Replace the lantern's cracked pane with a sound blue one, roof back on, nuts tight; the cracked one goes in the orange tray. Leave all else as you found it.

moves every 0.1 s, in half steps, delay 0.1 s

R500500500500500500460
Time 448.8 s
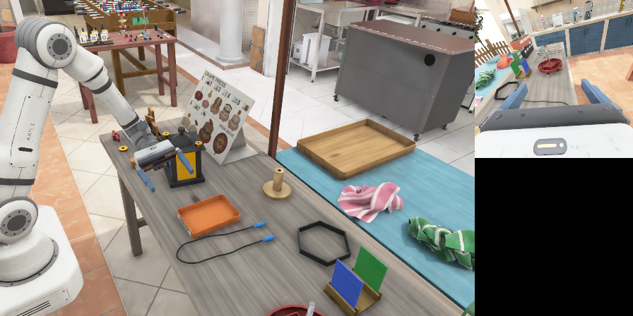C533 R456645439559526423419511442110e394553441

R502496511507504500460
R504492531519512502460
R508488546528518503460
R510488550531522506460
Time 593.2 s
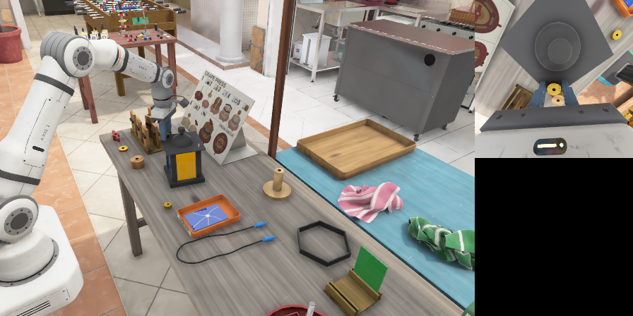C533 R434663532500600500475500403032e396565457

hold
hold
R500498500500508500500
R500498500500542500500
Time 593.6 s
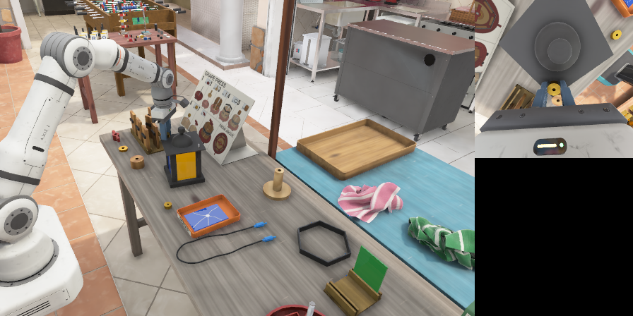C533 R434663532500600500474500403024e396565457

R500498500500578500500
R500498500501596498500
R500498500501600498500
R500498500501602498500
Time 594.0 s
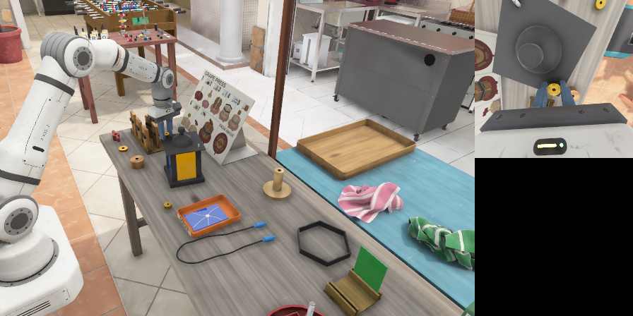C533 R434663532500600500427500431024e396565457

R499498502501602498500
R500498500501602498500
R500498500501602498500
R500498500501600498500
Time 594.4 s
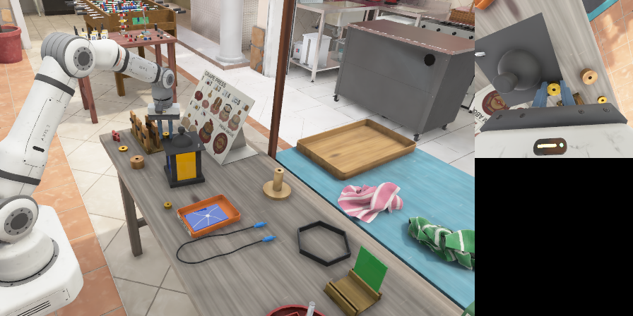C533 R434663532499600499400499498024e396565457

R502498501502600497500
R502498501501602496500
R502498501500602497500
R502498501501602498500
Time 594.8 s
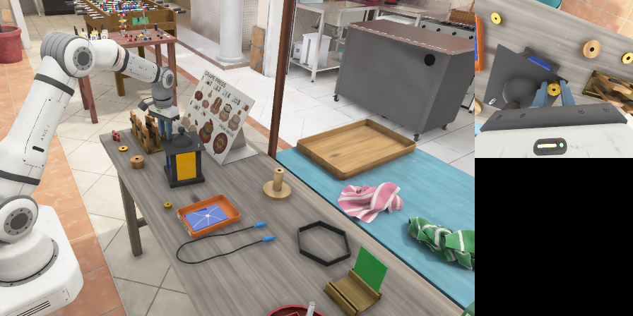C533 R434663532499600500424500565024e396565457

R502498501501602498500
R502498501500602497500
R502498501500596497500
R502498501500576497500
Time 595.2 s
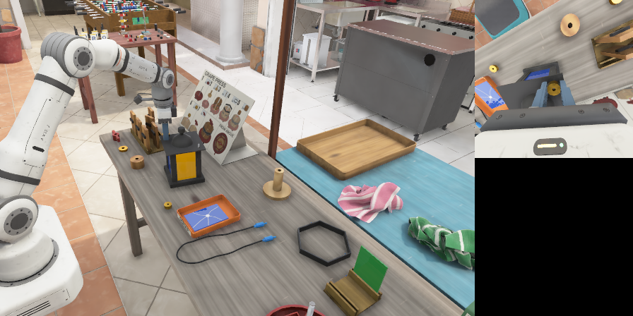C533 R434663532499600500487500599024e396565457

R503498500500554497500
R503498500501542498500
R503498500501538498500
R503498500501540498500
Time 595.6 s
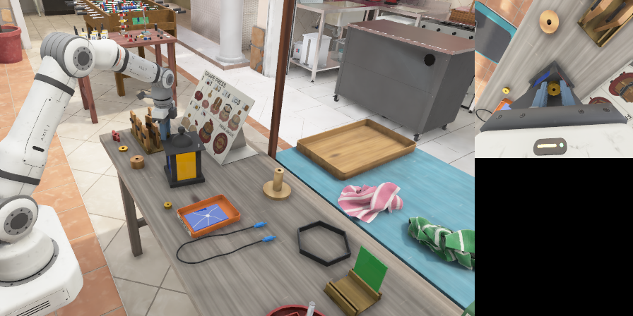C533 R434663532499600500526500597024e396565457

R501498498501538498500
R501498498498524499500
R501498498498510499500
hold
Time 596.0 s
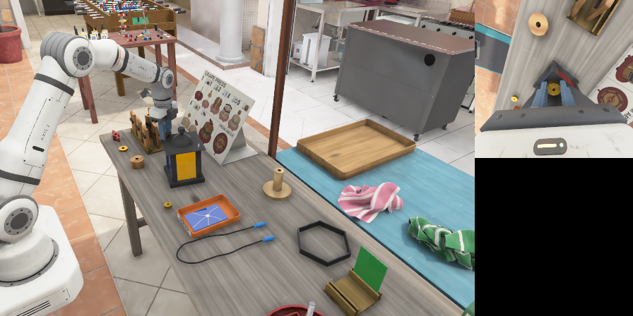C533 R434663532500600500544500590024e396565457

hold
R500498500500504500514
hold
R500498500500502500500
R501500498
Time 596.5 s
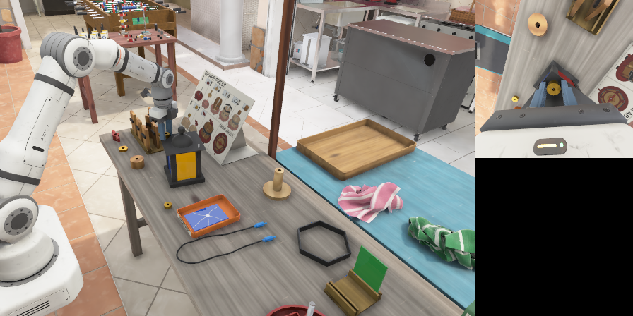C533 R434663532500600500545500589034e396565457

hold
hold
R500486500
R498462499
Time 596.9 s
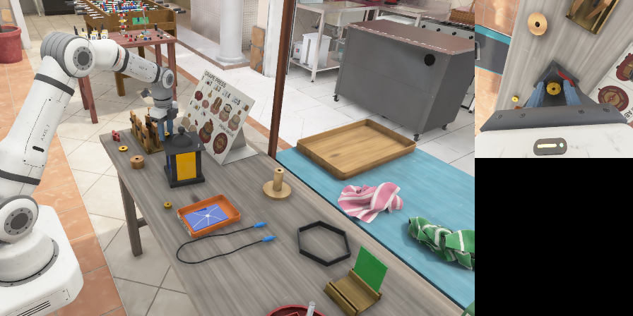C533 R434663532500600500546500589038e396565457

R501444488500494500500
R505442466500484500500
R511454436500476500500
R514470408500470500500
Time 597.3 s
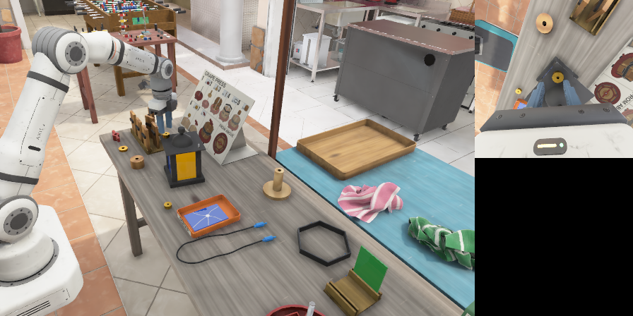C533 R435652527500600500539500592038e395561453

R518488393500468500500
R519506389499466502500
R519526392497466500500
R517540395498466499500
